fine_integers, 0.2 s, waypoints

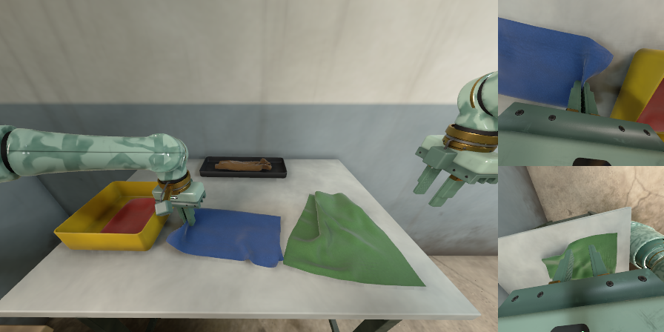R 508 -401 993, 0 -1 -100, -100 0 0, 29. L 539 165 872, 0 -5 -100, 14 99 -5, 3. Base. Head 0 32. Camera 226 0 1242, 85 0 -52, 0 -100 0
50771,-40139,99309,22179,-22197,88,2926,53939,16531,87244,2139,31295,-748,331,0,0,0,-2,5513

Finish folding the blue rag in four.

50842,-40215,99384,22179,-22198,86,2849,53961,16034,88228,2163,31293,-740,0,18,2,0,-23,5509
